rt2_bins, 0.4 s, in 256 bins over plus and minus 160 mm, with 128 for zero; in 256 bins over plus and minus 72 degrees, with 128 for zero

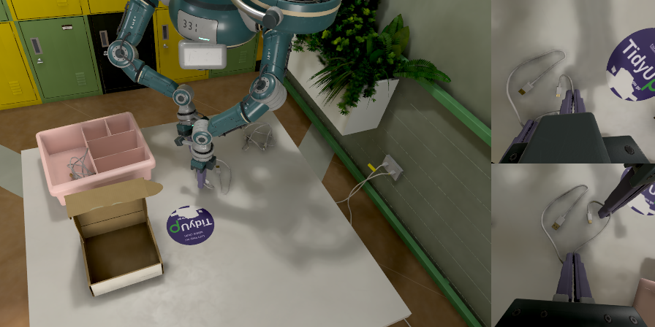R 212 45 776, 20 32 -93, 91 -41 6, 3. L 310 114 776, 0 0 -100, 100 1 0, 3. Camera 1058 471 1762, -66 -19 -72, -38 92 10

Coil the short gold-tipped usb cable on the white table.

0 128 128 129 128 128 128 255 128 119 128 127 128 200 255
